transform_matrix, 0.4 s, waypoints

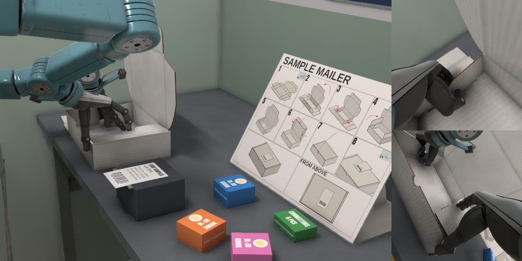R 408 -34 72, 21 -18 -96, 97 17 18, 96, tips 19 -14 122, 21 104 125, 4 106 125. L 531 189 7, 21 -23 -95, -25 -95 18, 0, tips 18 -35 105, 20 -50 103, 6 -45 63. Base. Camera -133 -1095 533, 57 74 -36, 79 -61 0
right matrix: -0.130 0.969 0.208 0.408 0.970 0.168 -0.175 -0.034 -0.205 0.179 -0.962 0.072; gripper: 0.096; thumb: 0.019 -0.014 0.122; index: 0.021 0.104 0.125; middle: 0.004 0.106 0.125
left matrix: 0.944 -0.253 0.212 0.531 -0.203 -0.951 -0.232 0.189 0.260 0.176 -0.949 0.007; gripper: 0.000; thumb: 0.018 -0.035 0.105; index: 0.020 -0.050 0.103; middle: 0.006 -0.045 0.063
base: 0.000 0.000 0.000

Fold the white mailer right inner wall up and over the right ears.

right matrix: -0.171 0.985 -0.026 0.409 0.963 0.161 -0.216 -0.035 -0.208 -0.062 -0.976 0.083; thumb: 0.012 -0.010 0.123; index: 0.023 0.110 0.122
left matrix: 0.948 -0.258 0.188 0.529 -0.213 -0.949 -0.231 0.187 0.238 0.179 -0.955 -0.008; thumb: 0.019 -0.050 0.097; index: 0.022 -0.039 0.099
